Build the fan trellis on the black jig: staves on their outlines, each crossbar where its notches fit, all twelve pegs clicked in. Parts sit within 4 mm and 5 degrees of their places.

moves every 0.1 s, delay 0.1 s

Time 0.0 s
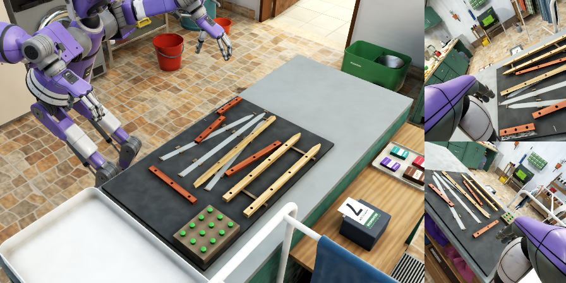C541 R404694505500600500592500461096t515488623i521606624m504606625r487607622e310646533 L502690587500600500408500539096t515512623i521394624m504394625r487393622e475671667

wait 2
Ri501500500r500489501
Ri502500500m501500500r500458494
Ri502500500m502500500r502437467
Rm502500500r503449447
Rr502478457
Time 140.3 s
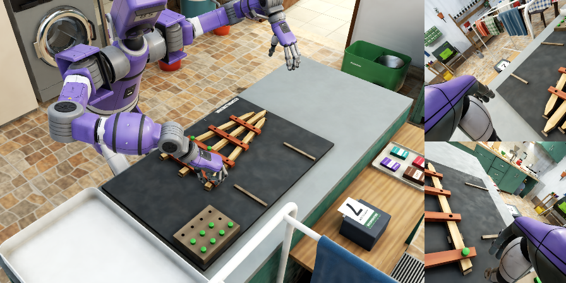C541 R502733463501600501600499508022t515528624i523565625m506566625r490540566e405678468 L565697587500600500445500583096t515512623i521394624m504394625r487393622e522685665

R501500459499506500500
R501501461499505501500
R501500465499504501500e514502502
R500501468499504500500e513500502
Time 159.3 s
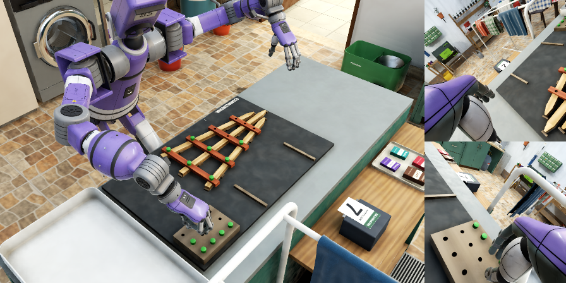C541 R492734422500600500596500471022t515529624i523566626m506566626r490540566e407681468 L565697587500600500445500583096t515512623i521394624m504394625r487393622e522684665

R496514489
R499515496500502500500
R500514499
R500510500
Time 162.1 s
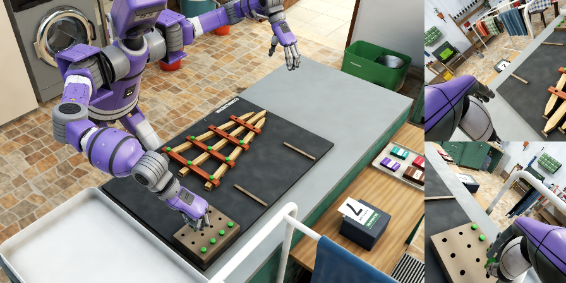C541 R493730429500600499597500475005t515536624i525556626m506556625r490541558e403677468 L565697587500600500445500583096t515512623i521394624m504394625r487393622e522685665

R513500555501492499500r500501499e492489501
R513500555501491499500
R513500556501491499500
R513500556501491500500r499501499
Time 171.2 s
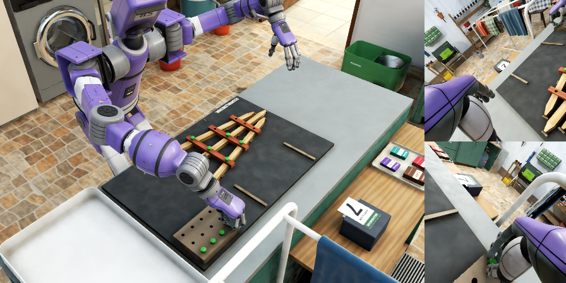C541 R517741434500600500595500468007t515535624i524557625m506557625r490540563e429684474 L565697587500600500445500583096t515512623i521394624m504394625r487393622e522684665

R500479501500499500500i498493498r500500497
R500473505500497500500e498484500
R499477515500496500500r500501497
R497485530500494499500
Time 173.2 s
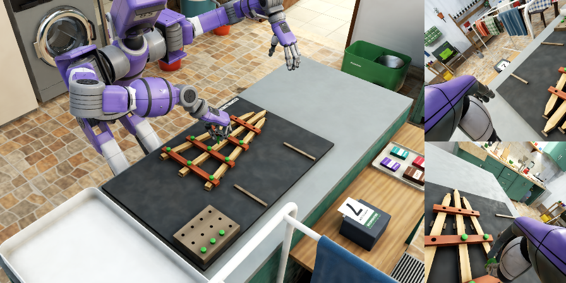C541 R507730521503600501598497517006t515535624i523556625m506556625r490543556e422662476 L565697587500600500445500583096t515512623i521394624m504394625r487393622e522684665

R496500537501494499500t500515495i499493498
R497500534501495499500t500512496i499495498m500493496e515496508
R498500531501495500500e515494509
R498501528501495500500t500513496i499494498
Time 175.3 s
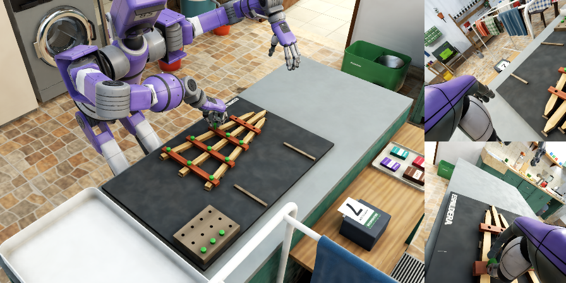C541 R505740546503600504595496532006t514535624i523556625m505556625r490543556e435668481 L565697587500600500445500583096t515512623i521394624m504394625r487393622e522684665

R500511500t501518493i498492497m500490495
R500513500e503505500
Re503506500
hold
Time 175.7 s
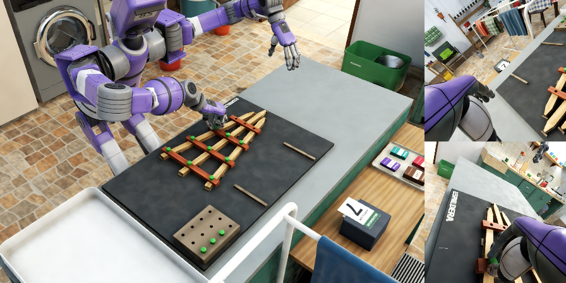C541 R505742546504600504595495532005t513535623i523556624m505556624r490543556e436669481 L565697588500600500445500583096t515512623i521394624m504394625r487393622e522684665

Rt504519494m500491497
hold
Rt503514495i499495498m500493497
R499504499t501505499i500498500m500498499
R499502499t500499500i500501500m500501500
R500501500i500501500m500501500
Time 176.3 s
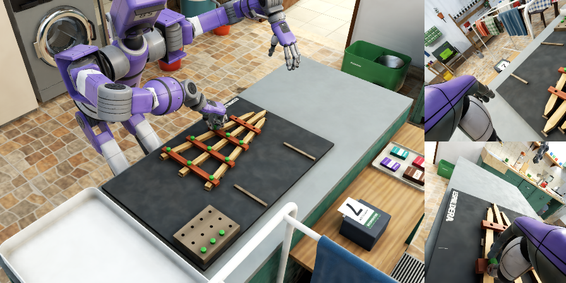C541 R505742546504600504595495532007t514535624i523557625m505556625r490543556e436670481 L565697588500600500445500583096t515512623i521394624m504394625r487393622e522684665

R500500500t500498500i500502500m500502500
Rt500498500i500502500m500502500
R500498500t500495500i500506500m500506500r500499501
R500492500t501496500i500506500m501507500r500499505
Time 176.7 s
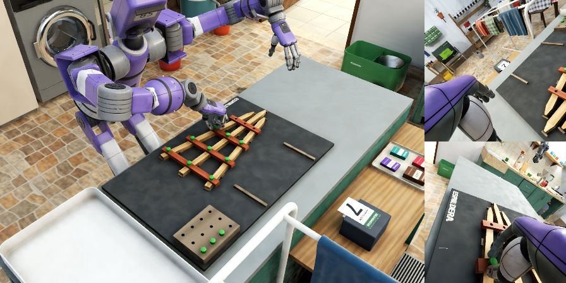C541 R505742546503600504595496532012t513532624i523559625m505559624r490543556e436669481 L565697587500600500445500583096t515512623i521394624m504394625r487393622e522684665

R500485498500501500500r500497506
R500481492500503500500m501503501r500498507e491484500
R501480484500504500500r500499505e487483499
R501487472500506500500i500501500e481489494
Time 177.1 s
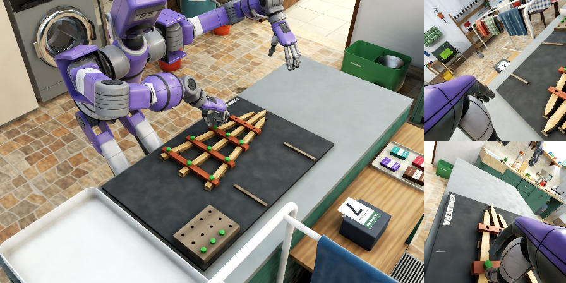C541 R505736544504600504595496530021t514529624i523564625m506565625r490540563e432664480 L565697587500600500445500583096t515512623i521394624m504394625r487393622e522684665

R501495461500508501500r500500502
R501499451500509501500
R502500446499509501500
R502500445499510500500
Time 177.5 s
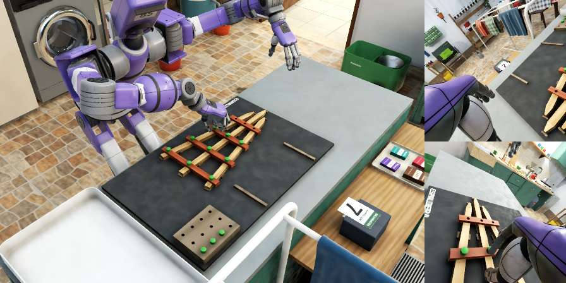C541 R506733526503600503598496519022t514528624i523565625m506566625r490540566e422664476 L565697587500600500445500583096t515512623i521394624m504394625r487393622e522684665

R502500445499510500500e479502493
R502500446499510501500e483501495
R502500445499510501500e485504495
R502500444500510501500e487506495
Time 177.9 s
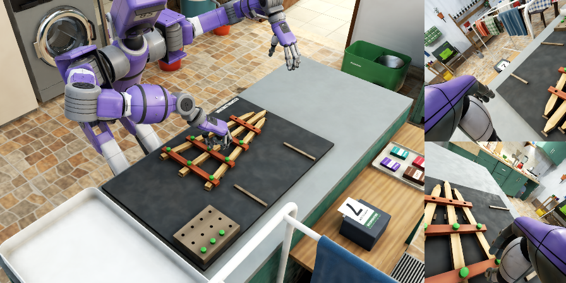C541 R507733503503600502600497504022t514528624i523565625m506566625r490540566e414665473 L565697587500600500445500583096t515512623i521394624m504394625r487393622e522684665

R501500444500510500500e489506496
R502500444499510500500
R502500444499511501500
R502500446499510501500
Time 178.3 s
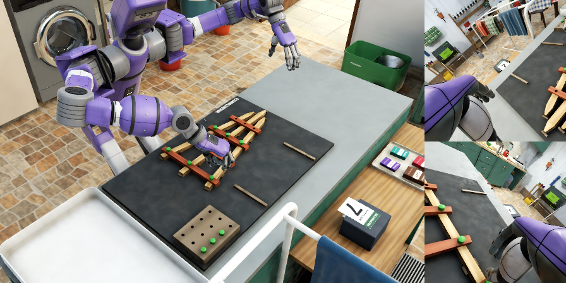C541 R508733480502600501599498490022t514528624i523565625m506566625r490540566e411668471 L565697587500600500445500583096t515512623i521394624m504394625r487393622e522685665

R501500445499510501500
R502500449499509500500e505507499
R502500451499509500500e509506500
R502500455499509500500e510505501
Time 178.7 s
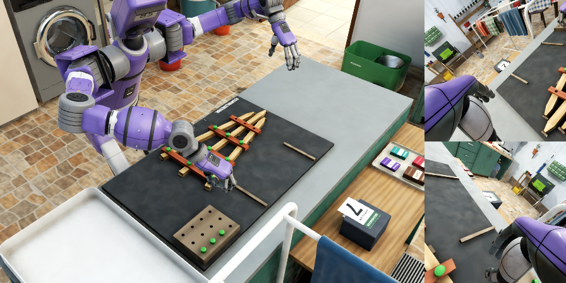C541 R509733457501600501597499476022t514528624i523565625m506566625r490540566e413672471 L565697587500600500445500583096t515512623i521394624m504394625r487393622e522684665

R501500459499508500500
R501500461499507500500
R501500464500506501500
R501500467500506501500
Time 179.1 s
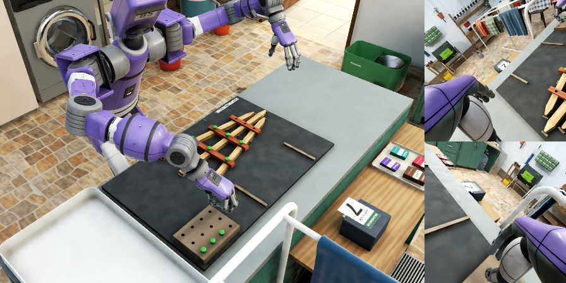C541 R510733440501600500594499465022t514528624i523565625m506566625r490540566e418676471 L565697587500600500445500583096t515512623i521394624m504394625r487393622e522684665

R502502472499506500500
R501506477499505500500
R501511483499504500500
R501514490499503500500
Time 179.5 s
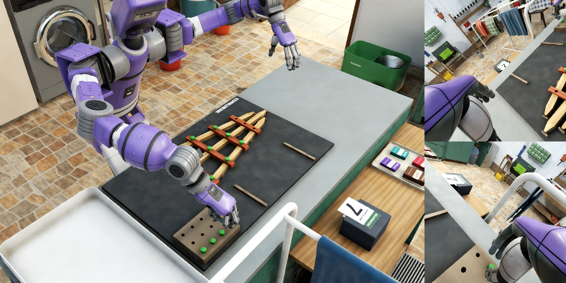C541 R511735428500600500591500458022t514528624i523565625m506566625r490540566e424680473 L565697587500600500445500583096t515512623i521394624m504394625r487393622e522684665

R500515496
R500513499
R500510500
R500505500
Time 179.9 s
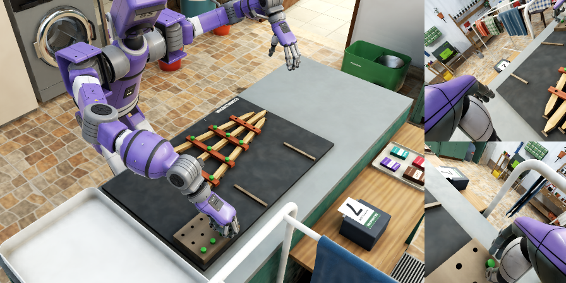C541 R511741426500600500590500456022t514528624i523565625m506566625r490540566e425683473 L565697587500600500445500583096t515512623i521394624m504394625r487393622e522684665

hold
hold
Rt501501501i500499501m500497500
Rt501504501i500496501m500495500
Rm500495500
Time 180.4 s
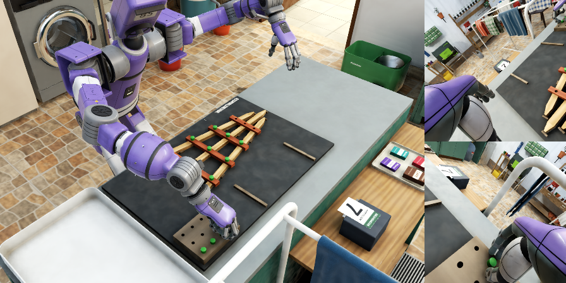C541 R511741427500600500590500456020t515529625i524564626m506563625r490540566e425683473 L565697587500600500445500583096t515512623i521394624m504394625r487393622e522684665

Rt500506500i500493500m500495500
Rt500507500i500493500m500495500
Rt500507499i500493499m500495500
Rt500502499i500494499m500494499
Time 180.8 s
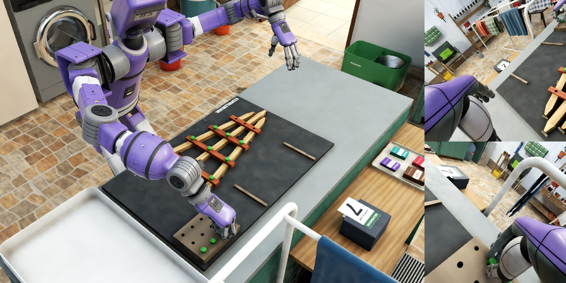C541 R511741427500600500590500456009t515533625i524557626m506558626r490540566e425683473 L565697588500600500445500583096t515512623i521394624m504394625r487393622e522684665

Rt501507497m500497498
Rt502515495i498493497m499495497r500500498
Rt502523492i498491496m499493496r500500497
R500499500t502523492i497490496m499492496
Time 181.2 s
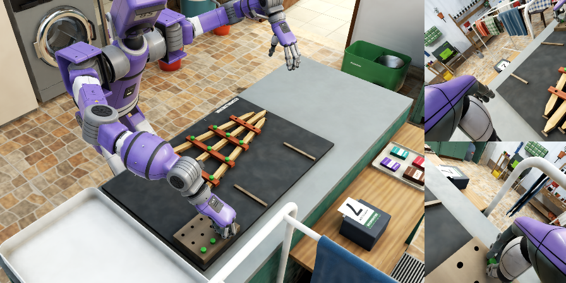C541 R511741427500600500590500456006t515535624i524556626m506557625r490540564e425683473 L565697587500600500445500583096t515512623i521394624m504394625r487393622e522684665

R500492500m500491496r500500497
R500483500t503520493r500500497
R501476503500499500500i498488495e499485501
R502472509500497500500m499490495r500500497
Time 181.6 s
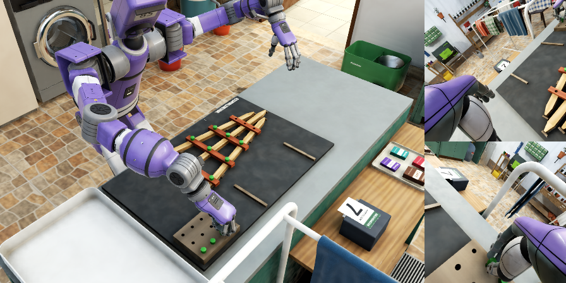C541 R511736427500600500590500457006t515536624i524556626m506557625r490540561e424680473 L565697587500600500445500583096t515512623i521394624m504394625r487393622e522684665

R503479523500495500500
R504489537500493500500i497490496r500501497
R505497547500492499500
R506499551501492499500e488487499
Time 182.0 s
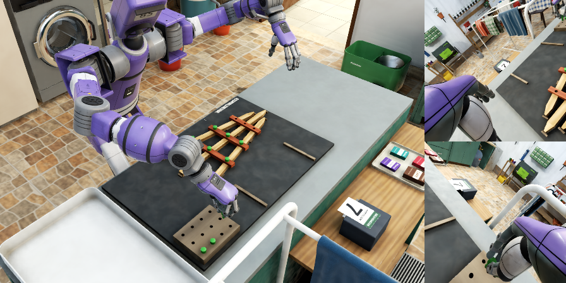C541 R512730441501600499594499465005t515536624i524556626m506557625r490541557e419674472 L565697587500600500445500583096t515512623i521394624m504394625r487393622e522684665

R507500555501491500500i498489496r500501499e493484502
R507500556501491500500
R507500555501491500500
R507500553501491499500r500501499
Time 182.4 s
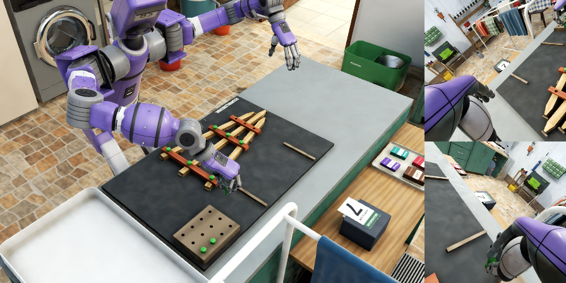C541 R515730464501600500597499477005t515536624i525556626m506557625r490542557e417668473 L565697587500600500445500583096t515512623i521394624m504394625r487393622e522685665

R507500555500491499500
R506500555500491500500e509489506
R506500554501491500500e512489507
R507500555501491500500e514490508
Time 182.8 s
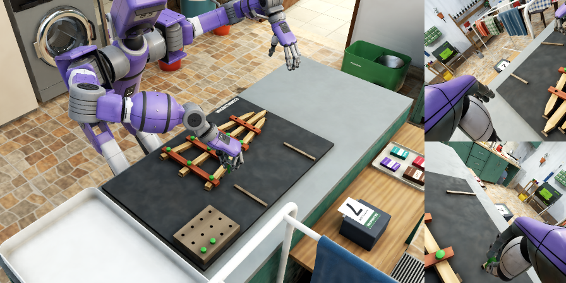C541 R517730487502600500599498490005t515537624i525556626m506557625r490543556e420664475 L565697587500600500445500583096t515512623i521394624m504394625r487393622e522684665

R507500555501491499500e517492509
R507501554501492499500
R506500554501491500500
R506500553500491500500i496488495
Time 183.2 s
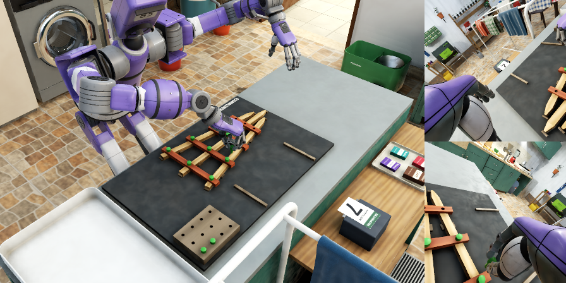C541 R519730511503600501600497503005t515537624i525556626m506557625r490543556e428661479 L565697587500600500445500583096t515512623i521394624m504394625r487393622e522685665

R506500552500492499500e523495514
R507500551501492499500e524494516
R506500546501492500500
R505500545501492500500
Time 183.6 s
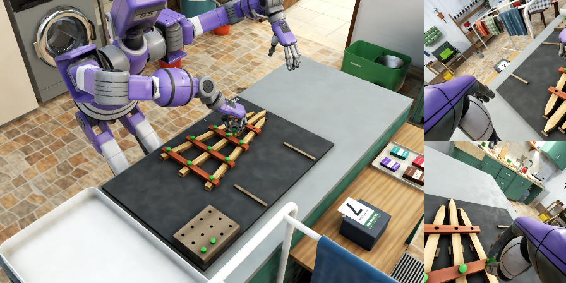C541 R522730532503600502599497515005t515536624i524557626m505556625r490543556e437659486 L565697587500600500445500583096t515512623i521394624m504394625r487393622e522684665

R505501542501493499500
R505500539500494499500
R504500534500495500500e517497516
R504500531500495500500e515496516
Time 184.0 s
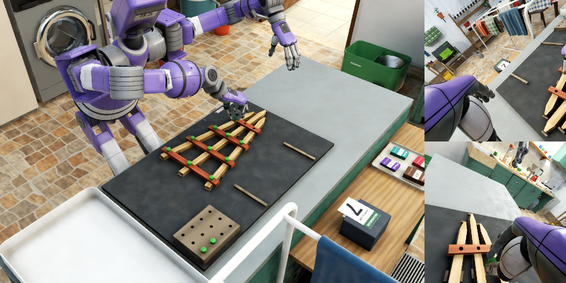C541 R523730549503600502597496524005t515536624i524557626m505556625r490543556e446659492 L565697587500600500445500583096t515512623i521394624m504394625r487393622e522684665

R504501527501495499500
R503502525501496499500
R502506519500497500500
R502511514500497500500
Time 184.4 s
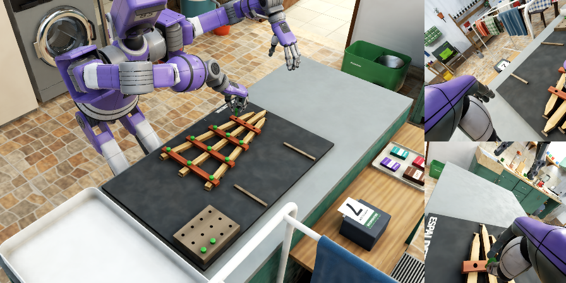C541 R524731559504600503595496530005t515536624i524557626m505556625r490543556e451660498 L565697587500600500445500583096t515512623i521394624m504394625r487393622e522685665

R501513508
R500511504500498500500
R500507501
Rt501519493
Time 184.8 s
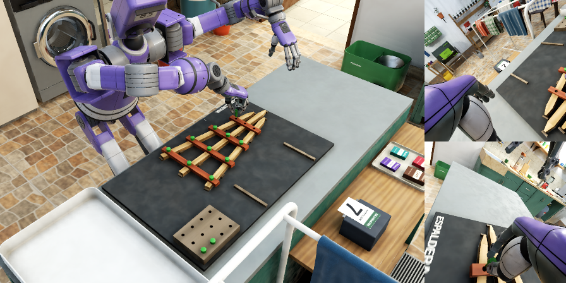C541 R525736561503600503595496532005t515536624i524557626m505556625r490543556e453663498 L565697587500600500445500583096t515512623i521394624m504394625r487393622e522685665

hold
hold
R500502500
R500504500501500499500
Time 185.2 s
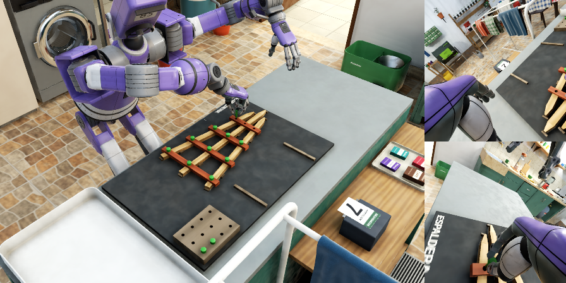C541 R525736561504600503595496532005t514536624i524556626m505556625r490543556e453663498 L565697587500600500445500583096t515512623i521394624m504394625r487393622e522685665

R500506500
R500507500
R500508500
R500508500e503501503
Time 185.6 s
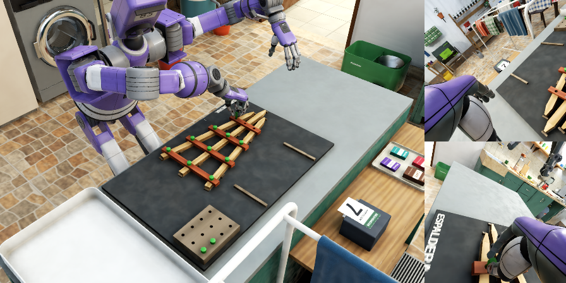C541 R525738561505600504595494532005t514536624i524556626m505557625r490543556e453665498 L565697587500600500445500583096t515512623i521394624m504394625r487393622e522685665

R500510500e503501503
R500511500e503506501
R500511500
R500513500
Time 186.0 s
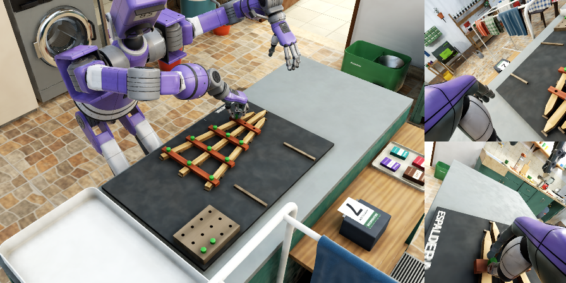C541 R525741561505600504594494532005t514536624i523556626m505556625r490543556e454666498 L565697587500600500445500583096t515512623i521394624m504394625r487393622e522685665

R500512500
hold
Rt503521492i498490496m500492496
hold
Rt503516494i499492497m500494497
R500504500t501505498i499497499m500498499
R500501500t500499500i499500500m500500501
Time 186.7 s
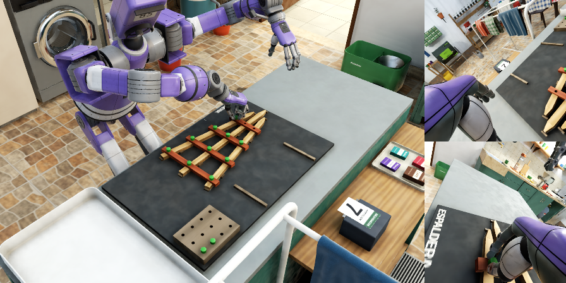C541 R525742561505600504595494532005t514536624i524556625m505557624r490543556e454667498 L565697587500600500445500583096t515512623i521394624m504394625r487393622e522685665

R500500500500500501500t500498500i499501500m500501500
R500500500t500498500i500502500m500502500
R500500500t500498500i500502500m500503500
R500498500t500495500i500507499m500506500r500499502
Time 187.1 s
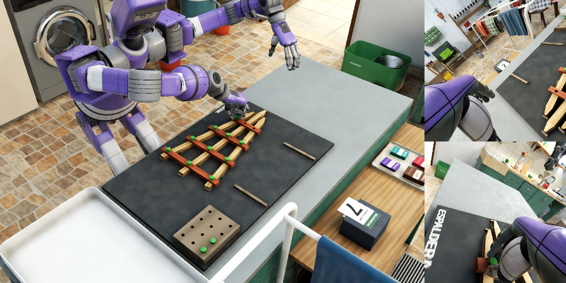C541 R525742561504600504595495532011t514533624i524559626m505559625r490543556e454667498 L565697587500600500445500583096t515512623i521394624m504394625r487393622e522685665

R500492500t501495500i500508499m500508500r500499505
R500485498500501500500i500506500m501505500r500499505
R499481492500503500500r500499506
R497480484500504500500r500499505
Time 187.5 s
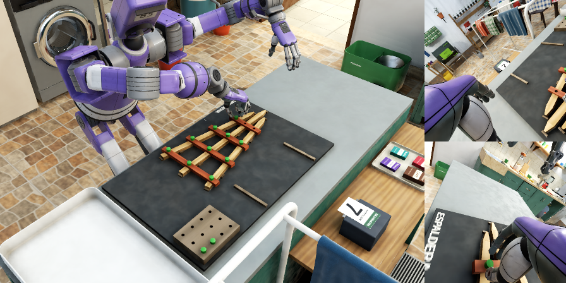C541 R525737560504600504595495530023t514528624i524566625m506566625r490541561e453664498 L565697587500600500445500583096t515512623i521394624m504394625r487393622e522685665

R495487472500506500500i500499500r500499504e483488488
R494495461499508501500
R493500453499508501500r500500501
R492500448500509501500r500500501
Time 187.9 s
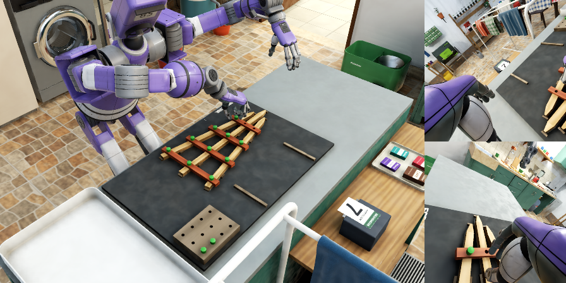C541 R522733545504600503598496520022t514528624i524565625m506566625r490540565e444661490 L565697588500600500445500583096t515512623i521394624m504394625r487393622e522684665

R491500446500510501500e472500479
R491500446500510500500e472498482
R491500446499510500500
R491501446499510501500
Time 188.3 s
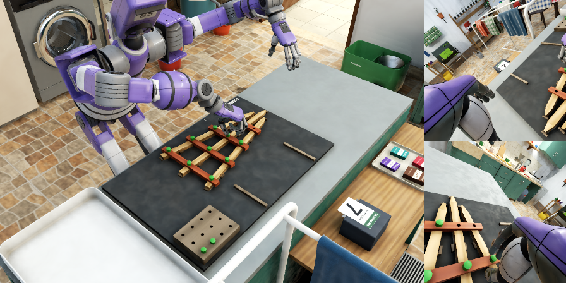C541 R519733522504600502600496506022t514528624i524565625m506566625r490540566e432661482 L565697587500600500445500583096t515512623i521394624m504394625r487393622e522684665

R491501446499509501500
R491500445500510501500e475503488
R491500445500510501500e478501491
R492499446499510501500
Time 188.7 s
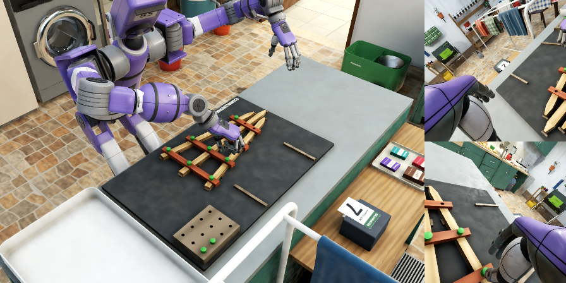C541 R516733498503600502600497492022t514528624i524565625m506566625r490540566e422663476 L565697587500600500445500583096t515512623i521394624m504394625r487393622e522684665

R491500445499510501500
R491500446500510500500
R491500444500510500500e487507494
R491500445499510501500e492506496
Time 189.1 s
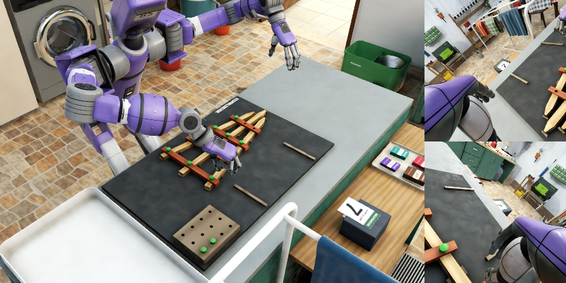C541 R512733475502600501597498477022t514528624i524565625m506566625r490540566e415666473 L565697587500600500445500583096t515512623i521394624m504394625r487393622e522684665

R492500446499510501500e494506497
R492501447500509501500e497508497
R491500448500509500500
R492500452499509500500
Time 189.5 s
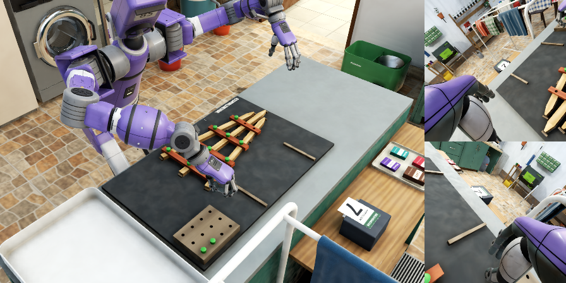C541 R509733453501600501593499464022t514528624i524565625m506566625r490540566e413669472 L565697587500600500445500583096t515512623i521394624m504394625r487393622e522684665

R493500455499508501500
R494499458499508501500
R494500462499507500500
R494500464499506500500
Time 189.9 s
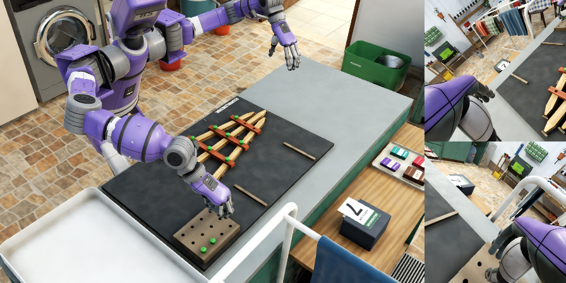C541 R507733434501600500589500454022t514528624i524565625m506566625r490540566e416674471 L565697587500600500445500583096t515512623i521394624m504394625r487393622e522684665

R495501468500506500500
R496502471500506500500
R497506478499505500500
R497511483499504500500
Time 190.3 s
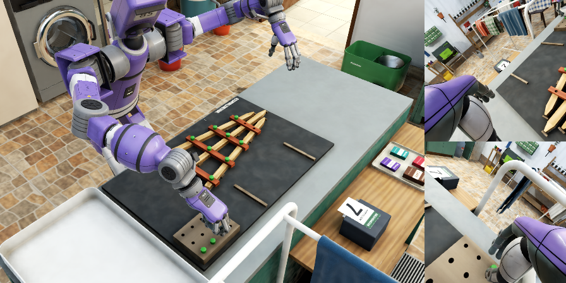C541 R505735422500600500585500447022t514528624i524565625m506566625r490540566e420678472 L565697587500600500445500583096t515512623i521394624m504394625r487393622e522684665

R499514490500503500500
R500514496e505504501
R500512499
R500509499
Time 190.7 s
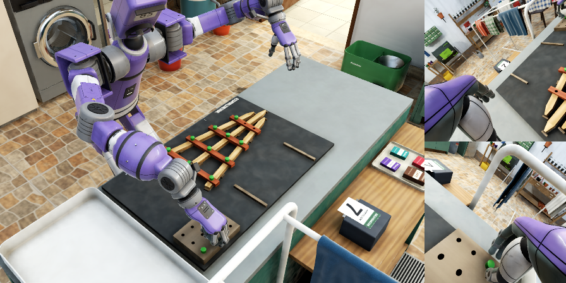C541 R505740419500600500583500445022t514528624i524565625m506566625r490540566e422681472 L565697587500600500445500583096t515512623i521394624m504394625r487393622e522685665

R500506500
hold
hold
Rt501504500i500495500m500496500
hold
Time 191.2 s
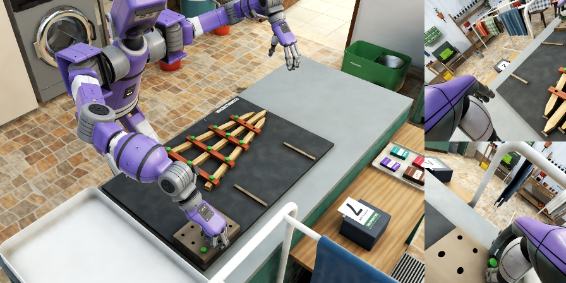C541 R505742419500600500583500445022t514528624i524565625m506566625r490540566e422682472 L565697587500600500445500583096t515512623i521394624m504394625r487393622e522685665

Rt501504500i500495500m500496500
Rt500504500i500494500m500496500
Ri500494500m500496500
Rt500504500i500494499m500496500
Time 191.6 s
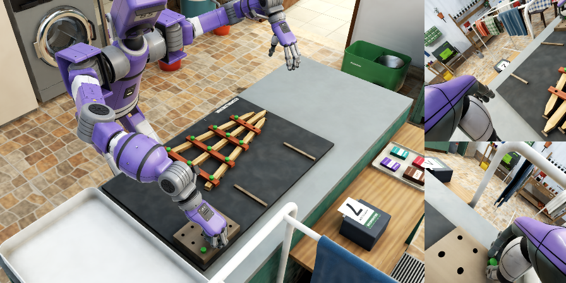C541 R505741419500600500583500445011t515533624i524559626m506560625r490540566e422682472 L565697587500600500445500583096t515512623i521394624m504394625r487393622e522685665

Rt500499500i500493499m500496500
Rt500501500i499498500m500500499
Rt501509497i499496498m500497498r500500499
Rt502518494i498494497m500495497r500500497
